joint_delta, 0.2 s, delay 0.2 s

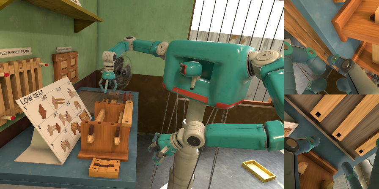R joints 28 94 -44 118 -94 73 73, 339 -461 181, 1 0 -100, -77 63 -1, 52, tips 0 -33 123, 94 0 111, 0 33 123, -95 0 110. L joints 47 46 -75 100 -106 27 26, 432 69 79, 20 -71 -68, 81 -27 52, 6, tips 0 0 123, 19 0 91, 0 -19 91, -19 0 91. Torso joints 591. Base. Camera 866 456 505, -64 -70 -31, -76 65 10

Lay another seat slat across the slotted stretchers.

R408516471384511383359500i502500498m500500500r498500498 L500500500500500500500499t500500500i499500501m500499500r501500501
